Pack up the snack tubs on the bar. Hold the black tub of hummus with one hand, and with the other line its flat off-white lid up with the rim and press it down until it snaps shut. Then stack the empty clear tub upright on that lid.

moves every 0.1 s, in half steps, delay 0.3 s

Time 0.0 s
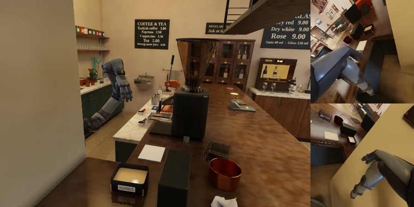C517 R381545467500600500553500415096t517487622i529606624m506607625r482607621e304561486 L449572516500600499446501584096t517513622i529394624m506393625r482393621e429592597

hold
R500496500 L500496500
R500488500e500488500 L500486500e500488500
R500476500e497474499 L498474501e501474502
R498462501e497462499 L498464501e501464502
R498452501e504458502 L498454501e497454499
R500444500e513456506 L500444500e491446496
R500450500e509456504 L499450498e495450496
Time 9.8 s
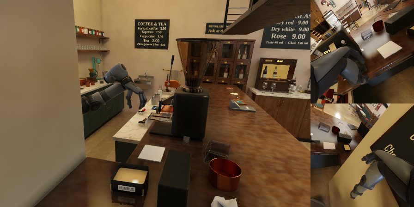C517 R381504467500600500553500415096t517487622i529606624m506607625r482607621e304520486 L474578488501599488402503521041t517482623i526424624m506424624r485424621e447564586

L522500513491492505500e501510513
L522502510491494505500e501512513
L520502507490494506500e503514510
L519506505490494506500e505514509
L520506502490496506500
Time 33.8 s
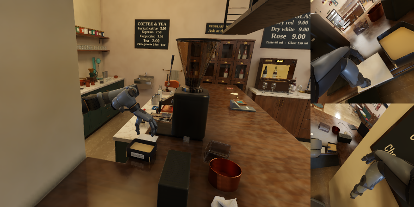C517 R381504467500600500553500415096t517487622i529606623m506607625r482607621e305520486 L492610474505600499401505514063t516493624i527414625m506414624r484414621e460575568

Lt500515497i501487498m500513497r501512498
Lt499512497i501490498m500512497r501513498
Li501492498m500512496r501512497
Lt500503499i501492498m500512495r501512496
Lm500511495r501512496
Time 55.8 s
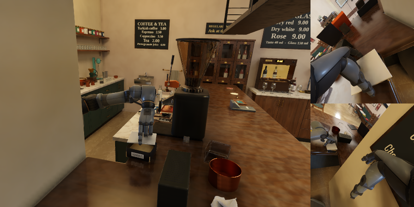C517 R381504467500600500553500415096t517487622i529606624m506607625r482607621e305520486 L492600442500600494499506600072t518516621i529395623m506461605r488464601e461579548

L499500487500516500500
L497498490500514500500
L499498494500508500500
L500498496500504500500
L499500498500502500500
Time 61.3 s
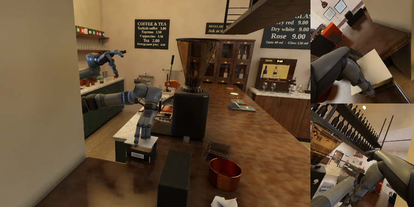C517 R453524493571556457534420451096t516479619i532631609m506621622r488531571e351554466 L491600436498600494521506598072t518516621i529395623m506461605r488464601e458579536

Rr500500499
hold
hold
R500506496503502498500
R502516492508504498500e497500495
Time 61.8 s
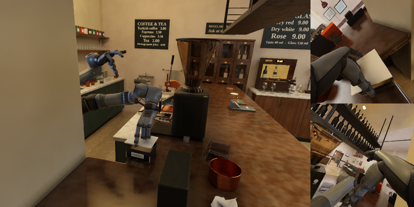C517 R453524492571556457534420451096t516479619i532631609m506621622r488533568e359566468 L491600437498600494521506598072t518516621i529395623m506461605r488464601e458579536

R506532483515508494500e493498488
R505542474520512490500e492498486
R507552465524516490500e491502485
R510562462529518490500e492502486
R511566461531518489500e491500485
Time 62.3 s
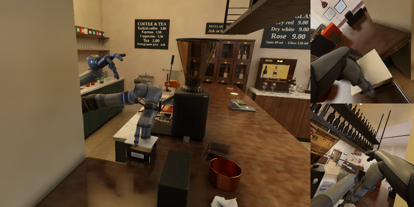C517 R453529490571557458528423443096t516479619i532631609m506621622r488533568e358566467 L491600437498600494521506598072t518516621i529395623m506461605r488464601e458579536

R510566459531518489500e492500486
R510564459531518489500e493500488
R510564459531518489500e494500490
R510566459531518489500e495498491
R510566459531518489500e493498492
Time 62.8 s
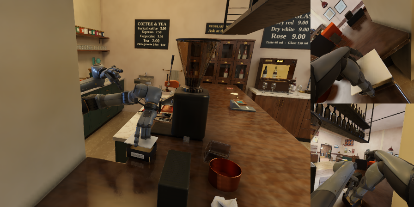C517 R456546479571560462510439422096t516479619i532631609m506621622r488533568e356567463 L491600437498600494521506598072t518516621i529395623m506461605r488464601e458579536

R509564460531518489500e494498494
R507564456531520489500e496502493
R505564450532518488500e501516490
R503566447532518488500e507534489 L493500492
R505570441529518490500e507544489 L492502486
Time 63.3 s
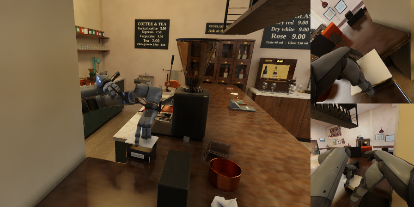C517 R460564470572562468490463408096t516479619i532631609m506621622r488533568e354567460 L492600438498600494521507598072t518516621i529395623m506461605r488464601e458579536

R510572438526516489500e508544490
R498502480502500499500 L499506482
hold
hold
R496504481 L498504485
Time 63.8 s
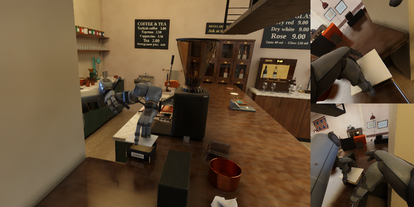C517 R461575465573562471478481404096t516479619i532631609m506621622r488533568e355572458 L491599439498600493521507598072t518516621i529395623m506461605r488464601e458579536

hold
R497504483
R500504488
R501504495
R504504500
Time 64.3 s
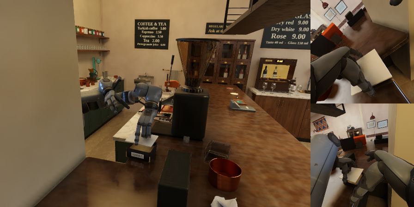C517 R461575465573561471478481404096t516479619i532631609m506621622r488533568e355572458 L491599439498600493521507598072t518516621i529395623m506461605r488464601e459579536

R504504500
R504502500
hold
Re507520500
Re513546499
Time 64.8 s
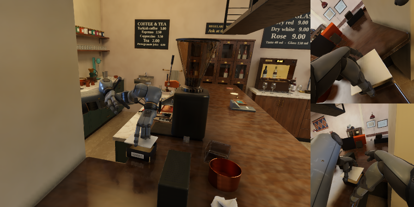C517 R462575465573562471478482404096t516479619i532631608m506621622r488533568e356572460 L491599437498600494521506598072t518516621i529395623m506461605r488464601e459579536

Re518562503
R499500498e520562509 L499500498
Re517564513
Re518558519 L500500500
hold
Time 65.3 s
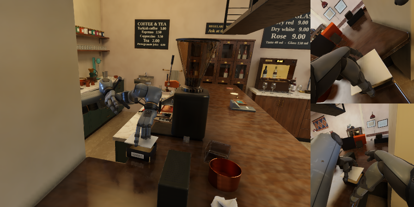C517 R462575465573562472478482404096t516479619i532632608m506621622r488533568e359580461 L491600437498600494521506598072t518516621i529395623m506461605r488464601e459579536

hold
hold
hold
R506514490505504497500e497502495
R511532479512508493500e495500491
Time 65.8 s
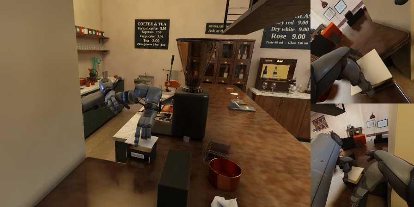C517 R462575465573562471478482404096t516479619i532632608m506621622r488533568e362591464 L491600437498600494521506598072t518516621i529395623m506461605r488464601e459579536

R517552469519512489500e492494486
R520562463522514487500e492496486
R516556465521514488500e495504491
R511542475515510491500e497500495
R507522489
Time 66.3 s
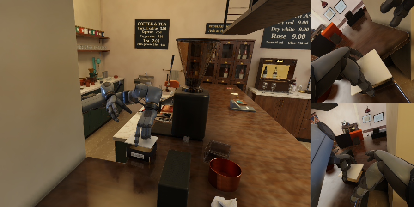C517 R465584460575560472471493405096t516479619i532632608m506621622r488533568e361590462 L491600437498600494521506598072t518516621i529395623m506461605r488464601e459579536

L498498501
R498498501500500500500
hold
hold
hold
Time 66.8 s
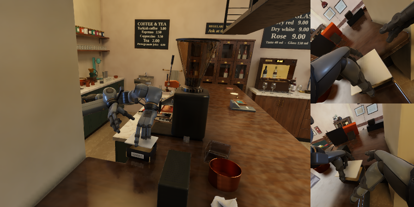C517 R467591456577558473465503406096t516479619i532632608m506621622r488533568e361591461 L491600437498600494521506598072t518516621i529395623m506461605r488464601e459579536

Re501510502
Re509532511
Re513552522
Re513550525
Re513548530
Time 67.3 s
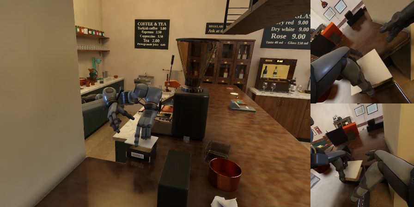C517 R467591456577558473465503406096t516479619i532632608m506621622r488533568e361591461 L491600437498600494521506598072t518516621i529395623m506461605r488464601e459579536

Re507536524
hold
hold
R501504497501502497500
R508526481508508490500e496504493
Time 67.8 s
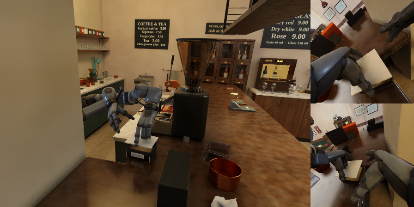C517 R467591456577558473465503406096t516479619i532632608m506621622r488533568e364603467 L491600437498600494521506598072t518516621i529395623m506461605r488464601e459579536

R517550462516514484500e491502485
R520568448513512483500e485500471
R521574446504504488500e481498465
R526566454498496492500e488492472
R531552465492494495500e492486486
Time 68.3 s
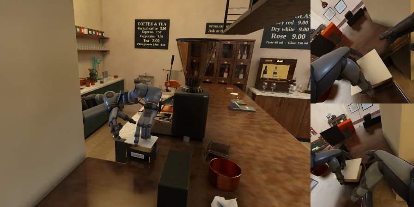C517 R470598451579554472459513410096t516479619i532632608m506621622r488533568e363604466 L491600437498600494521506598072t518516621i529395623m506461605r488464601e459579536

R527534479492494498500e501484497
R521518488495496499500e505490504
R511506496e499492503
R503500501500498500500e500496500
hold
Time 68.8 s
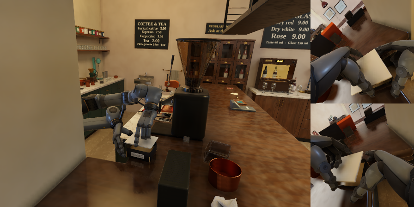C517 R477612441583548472462511408096t516479619i532632608m506621622r488533568e360602461 L491600437498600494521506598072t518516621i529395623m506461605r488464601e459579536

R497500499
Rt501508503m500492502
Rt502514505m500488504
Rt502513504m500487503
Rt501506502m500487503
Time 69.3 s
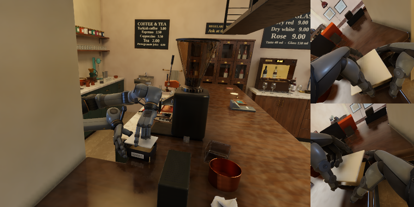C517 R477613440583548472463511408096t516479619i532633608m506621622r488533568e361601461 L491600437498600494521506598072t518516621i529395623m506461605r488464601e459579536

hold
hold
R500500500500500500500t500506502
Rm500491502
hold
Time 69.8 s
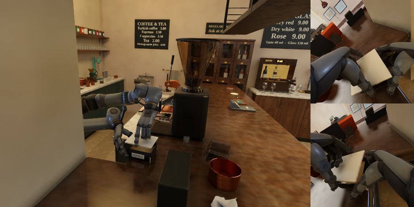C517 R478613440583548472463511408096t517485621i532633607m506612625r488533568e361601461 L491600437498600494521506598072t518516621i529395623m506461605r488464601e459579536

hold
hold
Re502510503
R500500500e505530513
Re506538518
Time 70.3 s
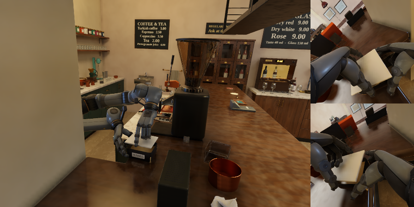C517 R478613440583548472463511408096t517485621i532633607m506612625r488533568e361601461 L491600437498600494521506598072t518516621i529395623m506461605r488464601e459579536

Re505538520
R499500498e504538523
Re503524517
hold
hold
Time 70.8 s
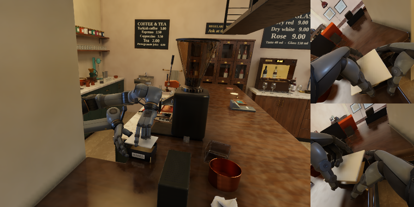C517 R478613440583548472463511408096t517485621i532633607m506612625r488533568e362608464 L491600437498600494521506598072t518516621i529395623m506461605r488464601e459579536

hold
R498506501492496502500e493500488
R495512503484492505500e487498475
R497512502489492504500e489498478
hold
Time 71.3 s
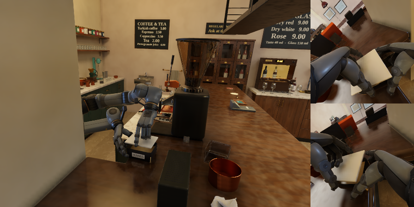C517 R478613440583548472463510407096t518485621i532633607m506612625r488533568e362611466 L491600437498600494521506598072t518516621i529395623m506461605r488464601e459579536

hold
R500502500500500500500
hold
hold
L500502500
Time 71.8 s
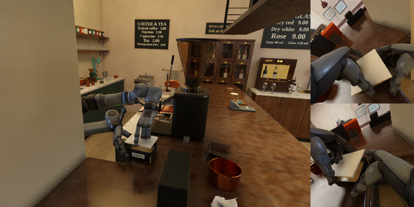C517 R477614441583548472467502406096t518487621i532633607m506610625r488533568e360610463 L491600437498600494521506598072t518516621i529395623m506461605r488464601e459579536

L502506499
L503510498
L504514495
L504516495
L503518498500498500500
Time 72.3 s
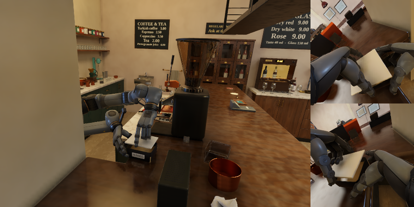C517 R477614441583548472467502405096t518487621i532633607m506610625r488533568e360611462 L491600437498600494521506598072t518516621i529395623m506461605r488464601e459580536

L502516499
L502512499
L500508500
L500506500
hold
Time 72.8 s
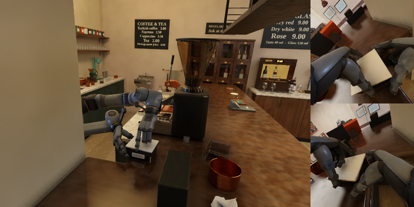C517 R477614441583548472467502405096t518487621i532633607m506610625r488533568e360611462 L492605436498600494520506598072t518516621i529395623m506461605r488464601e459581536

hold
hold
hold
hold
L501502497
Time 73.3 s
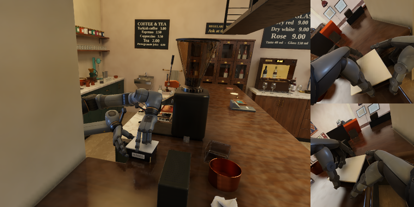C517 R477614441583548472467502405096t518487621i532633607m506610625r488533568e360611462 L492605436498600494520506598072t518516621i529395623m506461605r488464601e459582536

hold
hold
hold
L500500500
L500502500
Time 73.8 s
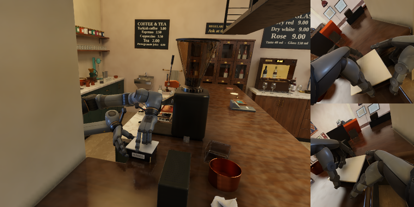C517 R477614441583548472467502405096t518487621i532633607m506610625r488533568e360611462 L492606436498600494520506598072t518516621i529395623m506461605r488464601e459582536

L500504500
L500506500
L500508500
R500500500500500500500 L500500500
hold
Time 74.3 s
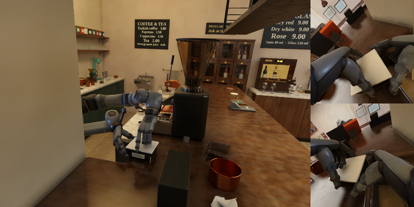C517 R477614441583548472467502405096t518487621i532633607m506610625r488533568e360611462 L492606436498600494520506598072t518516621i529395623m506461605r488464601e459582536

hold
hold
hold
hold
Lt498498501m500496504r500496504
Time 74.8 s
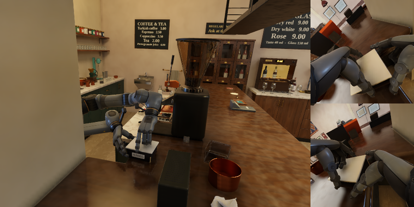C517 R477614441583548472467502405096t518487621i532633607m506610625r488533568e360611462 L492606436498600494520506598072t518517620i529394623m506461605r488464601e459582536

Lt497498501
Lm500496504
Lm500497503r500496504
Lt502498501r500496503
Lt504498501m500498502r500496503
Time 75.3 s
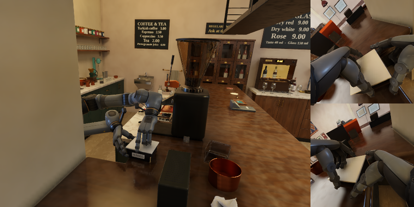C517 R477614441583548472467502405096t518487621i532633607m506610625r488533568e360611462 L492606436498600494520506598074t516516620i529395623m506458609r488460605e459582536

hold
hold
hold
hold
Lt500503499i500496499m500499502r500499502
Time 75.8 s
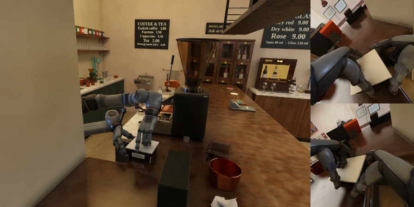C517 R477614441583548472467502405096t518487621i532633607m506610625r488533568e360611462 L492606436498600494520506598075t518517620i529395623m506455612r487456609e459582536

Lt500505498i500498499
Lt501507497i500498499r500498502
Lt500503499i500498499m500499502r500498502
Lt500499500
Li500498499m500498502
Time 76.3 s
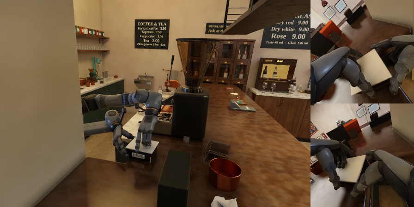C517 R477614441583548472467502405096t518487621i532633607m506610625r488533568e360611462 L492606436498600494520506598079t518520619i529392623m506455612r487455611e459582536

Li500498499m500497503r500499501
Lt500496502i500498499r500499501
Lt500495502i500498499m500496503r500499501
Li500498499m500495504r500499501
Lt500501500i500498499
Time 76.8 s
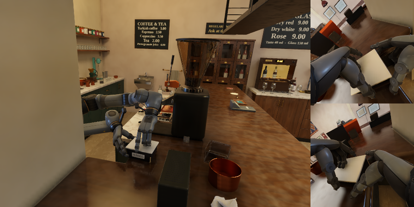C517 R477614441583548472467502405096t518487621i532633607m506610625r488533568e360611462 L492606436499600494520506598081t519520619i530389621m506455613r487453612e459582536

Li500498499r500500501
Ri500501499 Lt500503499i501493496m500495505r500498503
L501508497
L501516497i501493496m500495505r500498503
L501522497m500495505r500497503
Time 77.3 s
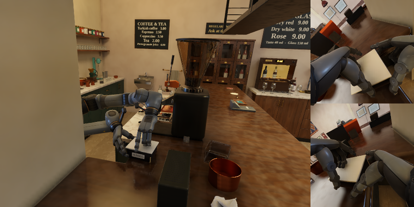C517 R477614441583548472467502405096t518487621i532633607m506610625r488533568e360611462 L492606436499600494520506598081t519518620i530386620m506454614r487452614e459582536

L501526497m500494505r500496504
L501530497m500493506r500494504
L502532499m500491506r499491505
L502534499m500490507r499489505
Lm500489507r499489505
